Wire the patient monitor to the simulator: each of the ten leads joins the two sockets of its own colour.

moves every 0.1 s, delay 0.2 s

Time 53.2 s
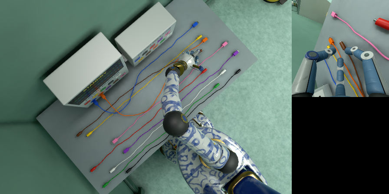C586 R567805329560559554456581461026t500479647i518511647m482510647e524712237

R513510513500512500500
R511512510500510500500
R508513507
R505510503500502501500
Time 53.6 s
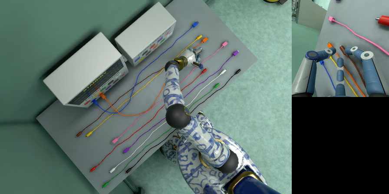C586 R572809333568558545451581468026t500479647i518511647m482510647e527717245

R503508501t500503500i497498500m503498500
R501507501500500500500t500505500i496498500m505497500
R500508501t500505500i496499501m505498500
R500508500t500505500i495501501m506500500
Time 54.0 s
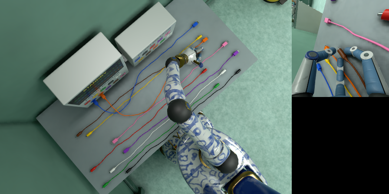C586 R574813334570559541449581471025t500479647i517509646m482510647e529721249

R501507500t500505500i495502501m505501500
R502506500t500503499i496504500m505503499
R502506500t500506497i492502497m510501496
R502506500t500510495i488500495m514499494
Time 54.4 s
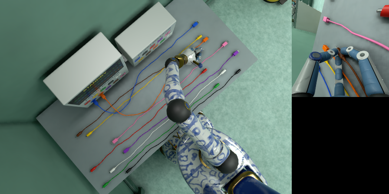C586 R574814335570559541449581471011t500486647i513501646m486501646e528722249

Ri488500495m514499494
R501503500
R501499500
R501494500
